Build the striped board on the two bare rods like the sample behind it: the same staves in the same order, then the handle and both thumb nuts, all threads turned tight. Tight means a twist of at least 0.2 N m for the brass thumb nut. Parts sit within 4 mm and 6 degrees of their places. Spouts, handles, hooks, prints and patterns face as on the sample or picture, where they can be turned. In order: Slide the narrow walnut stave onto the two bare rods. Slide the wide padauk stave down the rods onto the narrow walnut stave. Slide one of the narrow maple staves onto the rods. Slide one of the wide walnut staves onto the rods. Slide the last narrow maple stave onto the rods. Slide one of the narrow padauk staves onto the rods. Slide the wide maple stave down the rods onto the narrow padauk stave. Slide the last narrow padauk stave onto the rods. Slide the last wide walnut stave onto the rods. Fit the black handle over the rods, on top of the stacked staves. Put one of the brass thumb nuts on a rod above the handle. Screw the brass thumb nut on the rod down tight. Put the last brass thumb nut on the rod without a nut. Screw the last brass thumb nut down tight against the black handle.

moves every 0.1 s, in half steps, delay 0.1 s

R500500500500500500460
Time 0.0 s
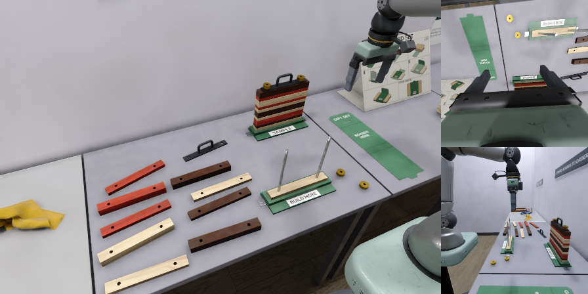C542 R609609438500600500408500461110e628532352

R488508496498506499460
R470520489494512498460
R446534481490522497469
R427546476485530496500
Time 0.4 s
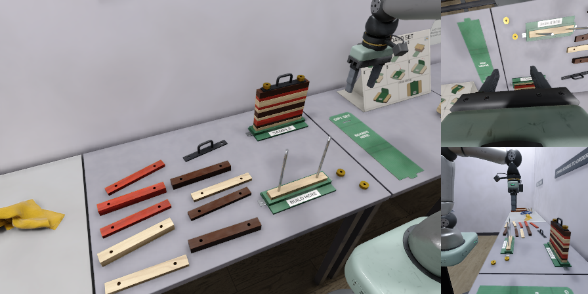C542 R605612437501600497406500467054e627533353

R416554470483534496500
R412556469481536498500
R413556468483536499500
R412556469482536500500
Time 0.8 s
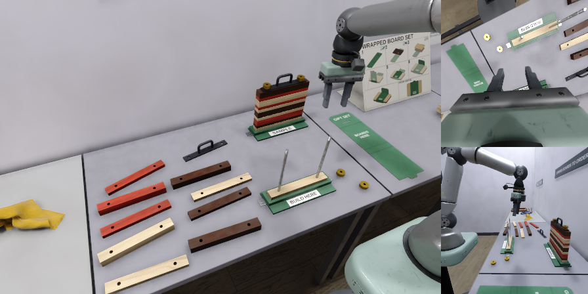C542 R584625429501598482400500496046e613537360

R412556469480536502500
R412556469482536503500
R412556469483538505500
R412556469482538506500e449528518
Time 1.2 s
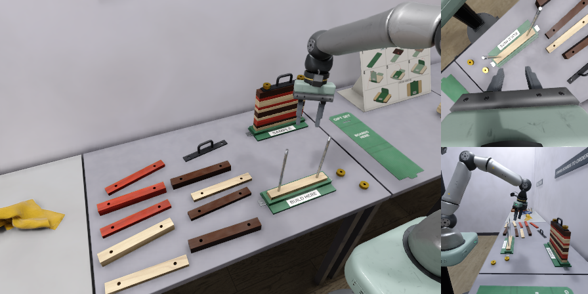C542 R567636423494595470402500521046e604541364

R412556469484536507500
R410556468484536507500
R412556469484538510500
R412558469486538511500
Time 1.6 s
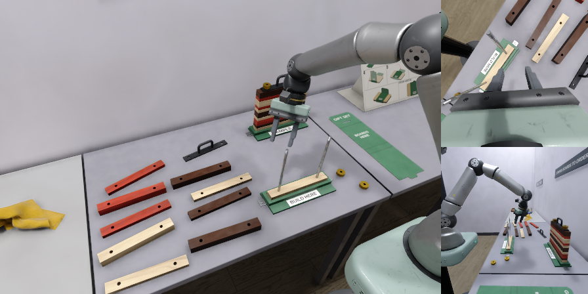C542 R547649416480590462412501548046e594548368

R410556468486536511500
R410556468486536514500
R414554466487538515500e469526506
R419550463487538515500e473522501
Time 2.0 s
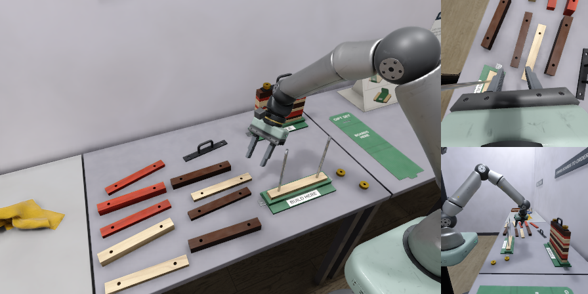C542 R525663408458582461432500573046e584555372

R439542461488536518500e487512503
R468528461489532520500
R490526468492524516500
R500536482495514509500
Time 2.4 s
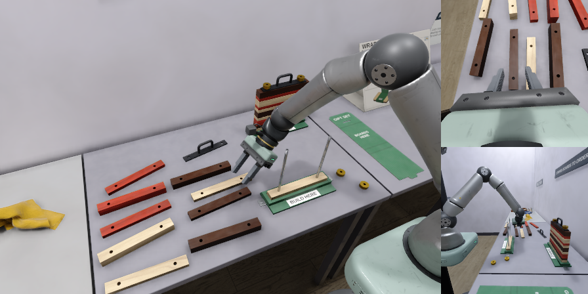C542 R516670399440572466451500587046e583557373

R502536491499508504500
R501522496
hold
R500502500
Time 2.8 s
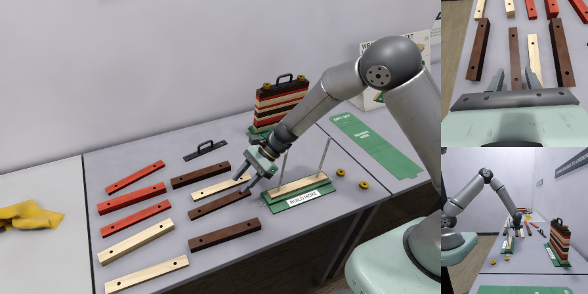C542 R516676398437571468454500589046e582559375

hold
hold
R499518502
R499536502
R499548502
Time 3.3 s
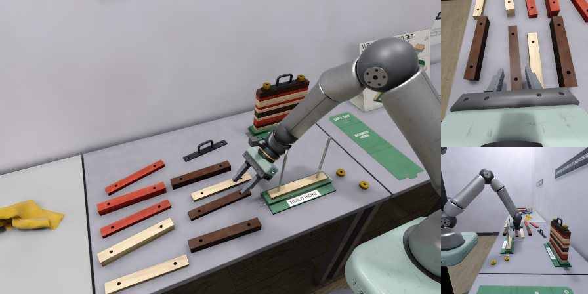C542 R516680398438571467454500589046e580562377

R499548502
R500538500
R500524500
R500512500
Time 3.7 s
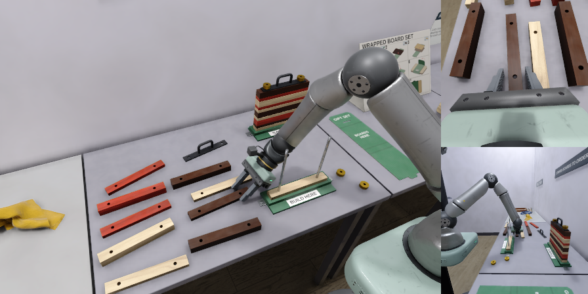C542 R516688398437571467454500589046e577567380

hold
hold
hold
R500500500500498500460
R500500500499498502460
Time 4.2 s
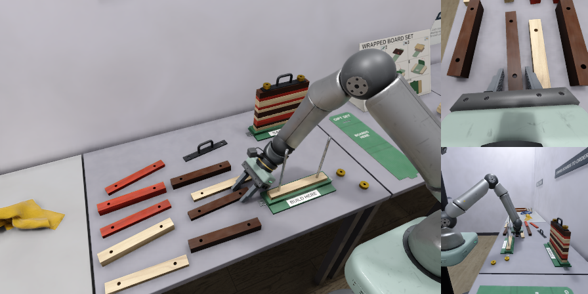C542 R516688398437571467454500589046e577568380

R500500500500500500462
hold
hold
hold
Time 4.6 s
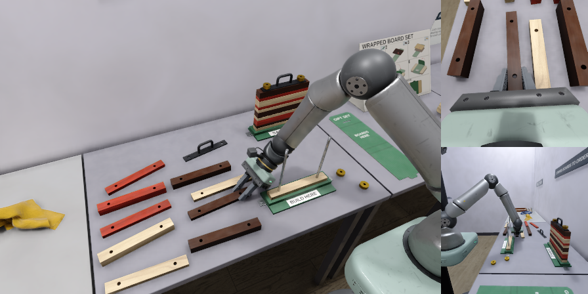C542 R516688398438571467453500588030e577568380

R500484500
R500466503
R499444504e516466477
R497430510e523460472
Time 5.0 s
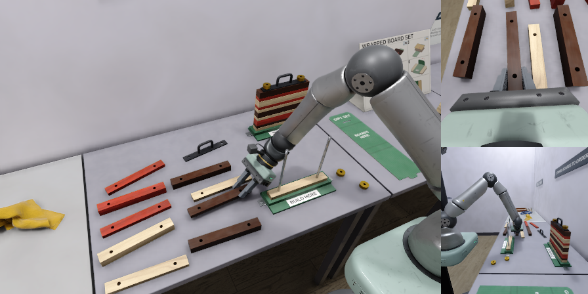C542 R516683399438571467453500588030e578565379

R495426525e525466479
R498432540498500499500
R515438545500502497500
R539440544
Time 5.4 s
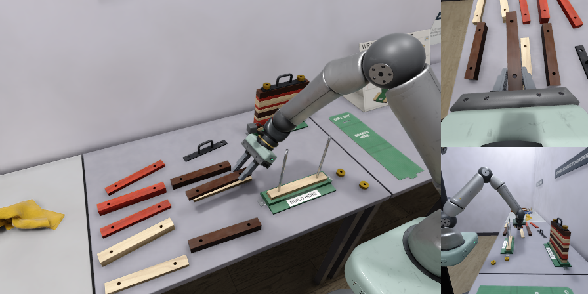C542 R517666406439572468454500589030e585557374

R562440538500504500500
R577440529499504502500
R583440522
R583440522500502500500
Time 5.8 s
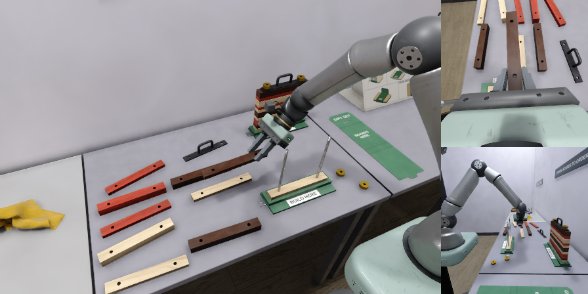C542 R532653413437571469456500590030e597548372

R583442522500504500500
R584440520
R584440520499502502500
R583440519e545476477
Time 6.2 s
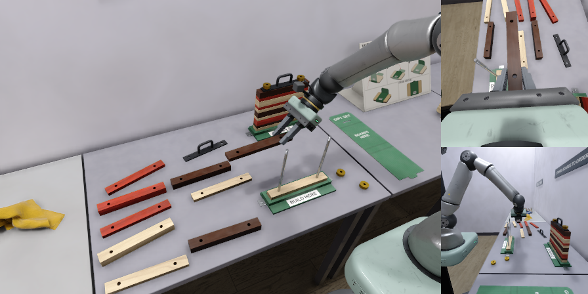C542 R551640418436571471458500591030e609541368

R580438519500502500500
R579440521500504500500
R574448520
R566464518
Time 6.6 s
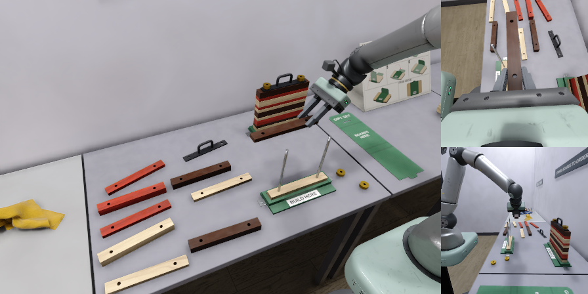C542 R569627422435571472460499592030e619537363

R547496512497502500500
R531522507
R513528503500500500500
R504518501
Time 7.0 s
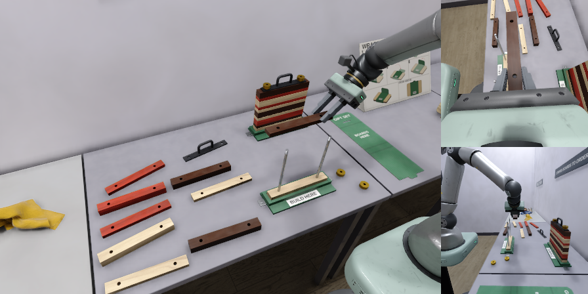C542 R576628424435571472461501592030e620537365

R500508500
hold
hold
hold
R505500484
